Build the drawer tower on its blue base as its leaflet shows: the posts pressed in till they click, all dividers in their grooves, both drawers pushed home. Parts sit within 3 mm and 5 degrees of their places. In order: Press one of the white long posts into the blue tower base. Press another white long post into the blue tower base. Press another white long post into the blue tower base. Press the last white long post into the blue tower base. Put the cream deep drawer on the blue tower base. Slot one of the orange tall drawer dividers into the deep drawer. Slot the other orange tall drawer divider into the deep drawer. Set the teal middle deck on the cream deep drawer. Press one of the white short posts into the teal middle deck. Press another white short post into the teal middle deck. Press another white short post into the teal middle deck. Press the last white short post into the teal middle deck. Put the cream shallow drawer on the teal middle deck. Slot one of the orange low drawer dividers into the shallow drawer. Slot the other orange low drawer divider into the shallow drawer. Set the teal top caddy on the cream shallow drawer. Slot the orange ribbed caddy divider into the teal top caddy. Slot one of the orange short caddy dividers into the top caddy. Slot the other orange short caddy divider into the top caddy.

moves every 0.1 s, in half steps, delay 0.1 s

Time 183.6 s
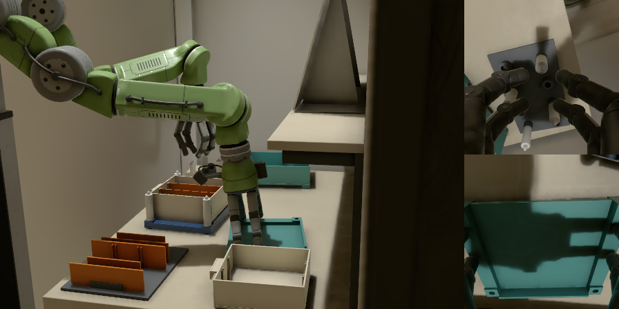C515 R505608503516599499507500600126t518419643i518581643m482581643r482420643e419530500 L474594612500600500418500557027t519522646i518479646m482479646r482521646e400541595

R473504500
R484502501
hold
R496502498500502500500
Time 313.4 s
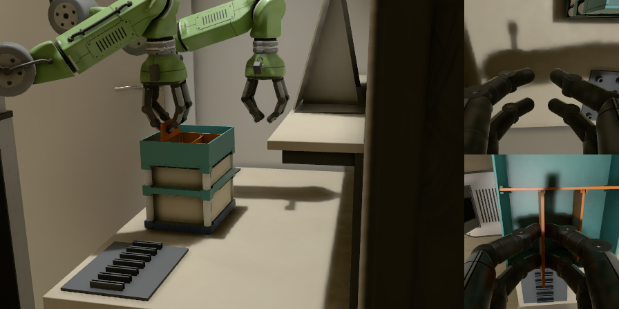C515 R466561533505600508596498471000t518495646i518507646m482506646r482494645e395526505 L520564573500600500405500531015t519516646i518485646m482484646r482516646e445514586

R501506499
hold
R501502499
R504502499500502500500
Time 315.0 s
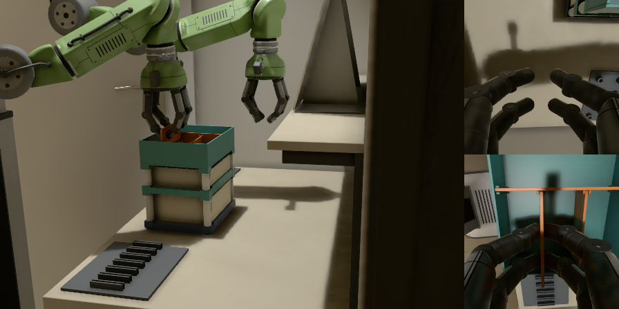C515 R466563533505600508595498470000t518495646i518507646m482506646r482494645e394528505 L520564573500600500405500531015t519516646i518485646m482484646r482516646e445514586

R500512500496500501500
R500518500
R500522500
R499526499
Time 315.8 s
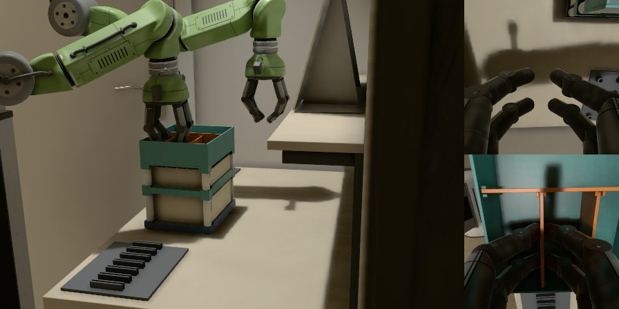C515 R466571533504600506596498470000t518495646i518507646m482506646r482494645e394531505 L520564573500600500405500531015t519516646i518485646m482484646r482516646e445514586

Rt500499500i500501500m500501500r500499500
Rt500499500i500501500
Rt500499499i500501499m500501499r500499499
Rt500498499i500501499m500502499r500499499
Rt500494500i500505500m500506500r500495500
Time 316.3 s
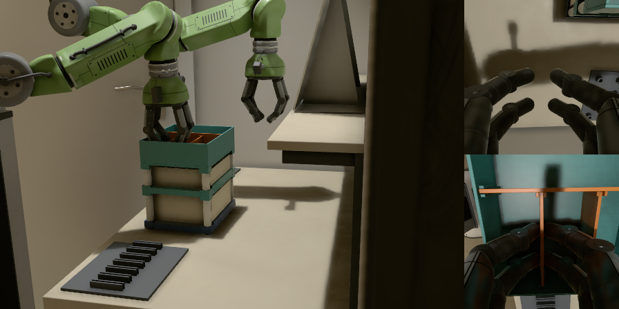C515 R466571533504600506596498470001t518492646i518509646m482509647r482491646e394531505 L520564573500600500405500531015t519516646i518485646m482484646r482516646e445514586

Rt500493500i500506500m500506500r500493500
Rt500496500r500494501
R497494500i500502500r500498501
R497488500
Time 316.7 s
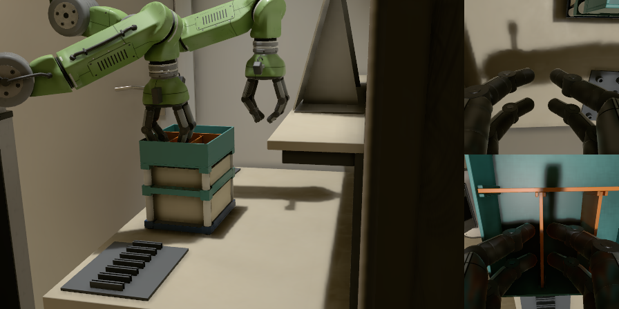C515 R466571533504600506595498470013t518486646i518515646m482514646r482485646e394531505 L520564573500600500405500531015t519516646i518485646m482484646r482516646e445514586

R497478500
R499468501
R496456490t500493500i500506500m500506500r500494500
R494446473499500501500t500488500i500512500m500512500r500488500
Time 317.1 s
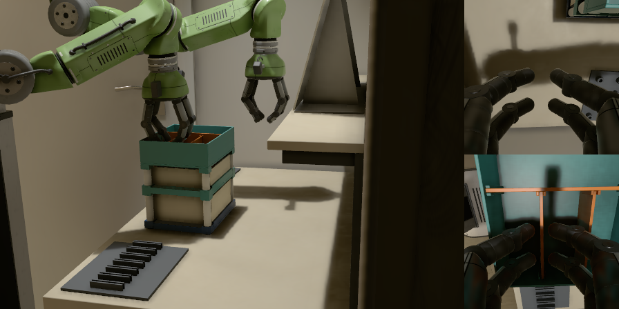C515 R466566533504600506596498471013t518485646i518515646m482515646r482485647e394528505 L520564573500600500405500531015t519516646i518485646m482484646r482516646e445514586

R489444446497500503500t500485500i500515500m500515500r500485500
R483454418496500504500
R480466400493500504500
R480476394491500505500m500502500
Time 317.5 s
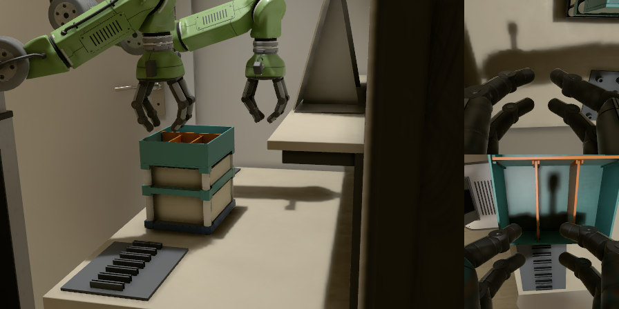C515 R463555516503600504596499470044t518469646i518530646m482530646r482470647e391521501 L520564573500600500405500531015t519516646i518485646m482484646r482516646e445514586

R482484408
R486492434496500504500
R492496461
R497500484496500501500
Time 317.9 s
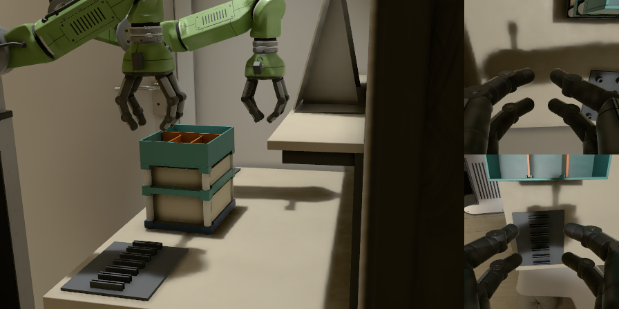C515 R461553502500600501596500470045t518469646i518531646m482530646r482470647e388517499 L520564572500600500405500531015t519516646i518485646m482484646r482516646e445514586

R497500497
hold
hold
hold
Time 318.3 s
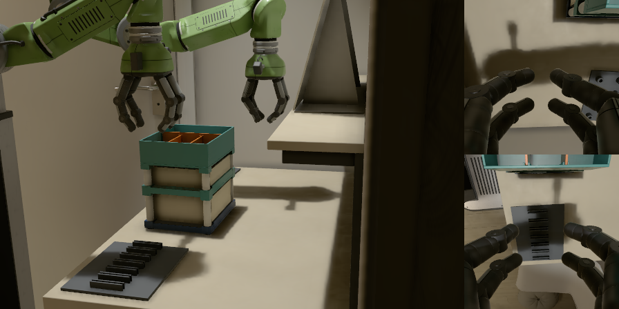C515 R461553501500600500596500471046t518469646i518531646m482530646r482470647e388517499 L520564573500600500405500531015t519516646i518485646m482484646r482516646e445514586

hold
hold
hold
hold
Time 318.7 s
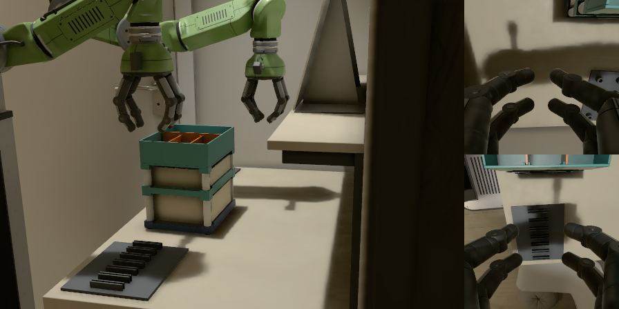C515 R461553501500600500596500471046t518469646i518531646m482530646r482470647e388517499 L520564572500600500405500531015t519516646i518485646m482484646r482516646e445514586

hold
hold
hold
hold
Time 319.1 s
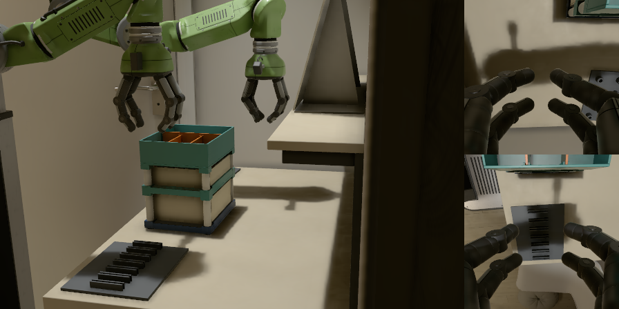C515 R461553501500600500596500471046t518469646i518531646m482530646r482470647e388517499 L520564573500600500405500531015t519516646i518485646m482484646r482516646e445514586

done
